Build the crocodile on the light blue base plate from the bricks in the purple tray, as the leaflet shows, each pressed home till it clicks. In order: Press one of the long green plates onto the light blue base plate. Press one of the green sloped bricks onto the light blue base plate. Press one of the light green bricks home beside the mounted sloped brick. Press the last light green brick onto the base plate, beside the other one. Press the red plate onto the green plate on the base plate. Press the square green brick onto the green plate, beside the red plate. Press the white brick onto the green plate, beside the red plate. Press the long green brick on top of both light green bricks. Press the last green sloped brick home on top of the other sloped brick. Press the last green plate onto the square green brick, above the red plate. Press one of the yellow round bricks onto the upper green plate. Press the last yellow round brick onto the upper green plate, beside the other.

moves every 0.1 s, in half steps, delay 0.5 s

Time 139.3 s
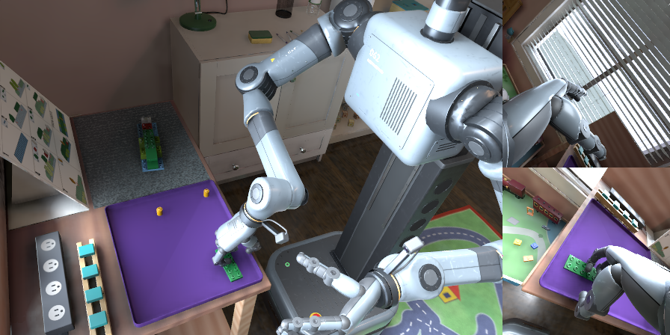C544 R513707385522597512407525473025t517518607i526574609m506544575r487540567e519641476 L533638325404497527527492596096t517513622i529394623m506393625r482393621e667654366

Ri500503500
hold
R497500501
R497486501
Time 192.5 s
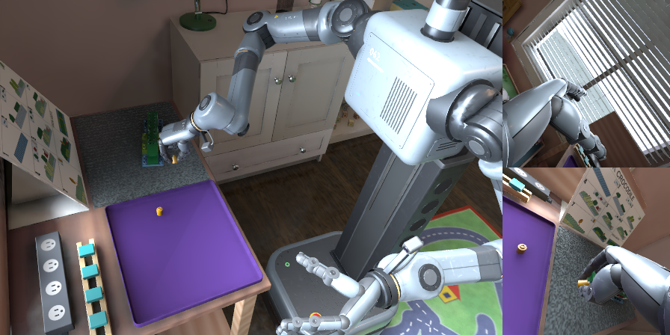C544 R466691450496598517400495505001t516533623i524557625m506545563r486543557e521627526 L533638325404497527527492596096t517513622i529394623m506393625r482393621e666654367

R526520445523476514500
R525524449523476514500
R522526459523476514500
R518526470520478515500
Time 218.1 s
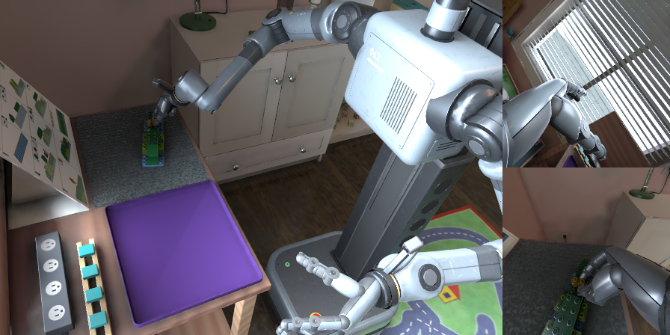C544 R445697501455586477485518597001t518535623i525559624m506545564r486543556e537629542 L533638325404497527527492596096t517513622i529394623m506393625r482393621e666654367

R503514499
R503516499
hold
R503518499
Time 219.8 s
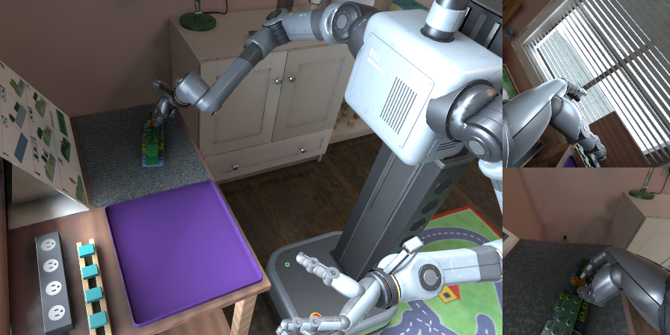C544 R445698501454586478485517597005t518532623i525561624m506545564r486543556e537629542 L533638325404497527527492596096t517513622i529394623m506393625r482393621e667654367

R500470500t499492500i500505500m500500503
R506448500
R515432499
R532426498
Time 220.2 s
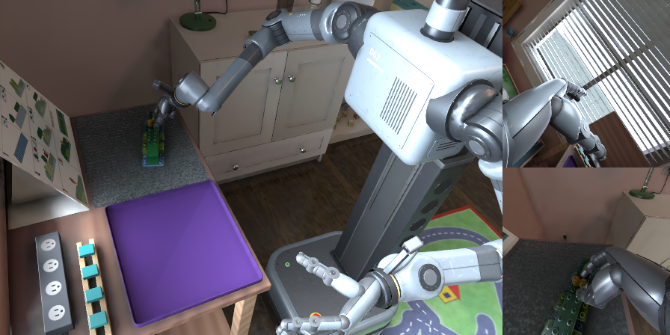C544 R445698501455586478485517597012t518527623i525568624m506544570r487540561e537629542 L533638325404497527527492596096t517513622i529394623m506393625r482393621e667654367

R548426495e527466532
R559440494e537490527
R561456495e542510520
R545468498e531508514
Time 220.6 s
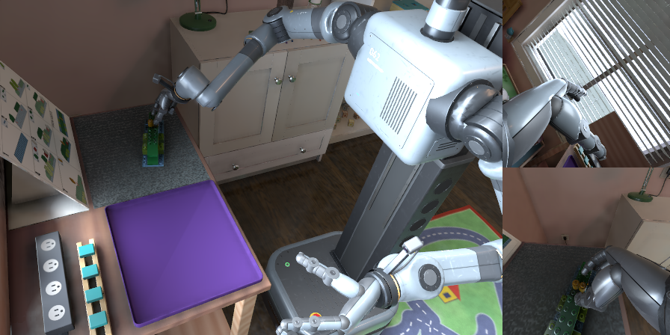C544 R446689501454586478485517597023t517519623i526574625m506543574r487540566e538625545 L533638325404497527527492596096t517513622i529394623m506393625r482393621e666654367

R528476499
R515486499
hold
R500498500
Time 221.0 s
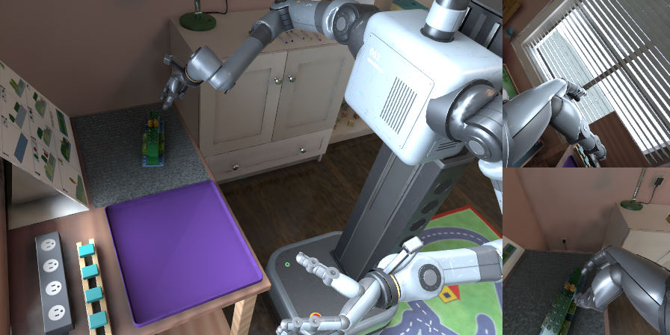C544 R455676500454586478485517597024t517519623i526574625m506544574r487540566e543621550 L533638325404497527528492596096t517513622i529394623m506393625r482393621e666654367

R500500500
hold
hold
hold
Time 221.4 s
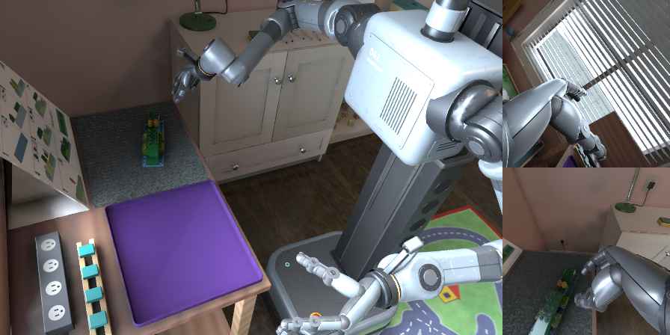C544 R463671500454586478485517597024t517519623i526574625m506544574r487540566e548621553 L533638325404497527527492596096t517513622i529394623m506393625r482393621e667654367

hold
hold
hold
hold
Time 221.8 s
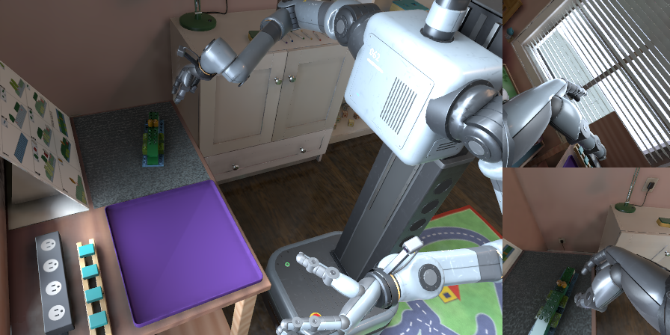C544 R463670500454586478485517597024t517519623i526574625m506544574r487540566e548621553 L533638325404497527527492596096t517513622i529394623m506393625r482393621e667654367

hold
hold
hold
hold
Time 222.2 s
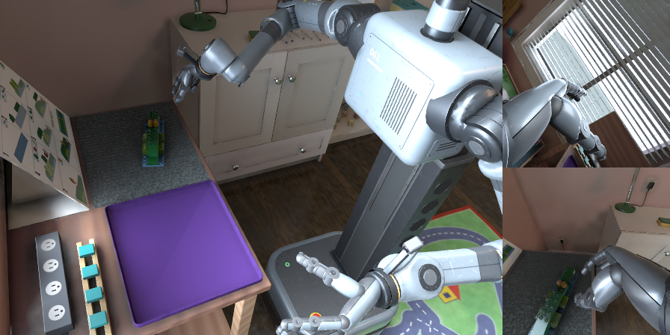C544 R463670500455586478485517597024t517519623i526574625m506544574r487540566e548621553 L533638325404497527527492596096t517513622i529394623m506393625r482393621e667654367

done
